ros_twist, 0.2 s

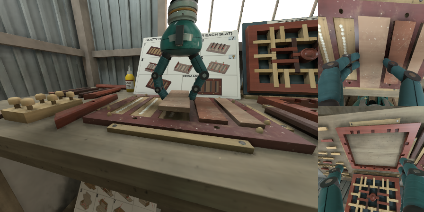R 370 -371 202, 29 -17 -94, 2 98 -17, 126, tips 0 -75 146, 12 74 147, -12 74 147. L 451 43 44, 1 0 -100, 0 -100 0, 52, tips 0 36 145, 12 -33 146, -12 -33 146. Base. Head 14 17. Camera 181 23 94, 93 23 -30, 25 -97 0

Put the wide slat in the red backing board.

right_twist: {linear: {x: 0.000, y: 0.000, z: 0.000}, angular: {x: 0.00, y: 0.00, z: 0.00}}
right_gripper: {position: 0.126}
right_thumb: {thumb_x: 0.000, thumb_y: 0.000, thumb_z: 0.000}
right_index: {index_x: 0.000, index_y: 0.000, index_z: 0.000}
right_middle: {middle_x: 0.000, middle_y: 0.000, middle_z: 0.000}
left_twist: {linear: {x: 0.000, y: 0.000, z: -0.041}, angular: {x: 0.03, y: 0.05, z: 0.00}}
left_gripper: {position: 0.038}
left_thumb: {thumb_x: 0.000, thumb_y: 0.000, thumb_z: 0.000}
left_index: {index_x: 0.000, index_y: 0.000, index_z: 0.000}
left_middle: {middle_x: 0.000, middle_y: 0.000, middle_z: 0.000}
cmd_vel: {linear: {x: 0.000, y: 0.000}, angular: {z: 0.00}}
head: {pan: 0.00, tilt: 0.00}
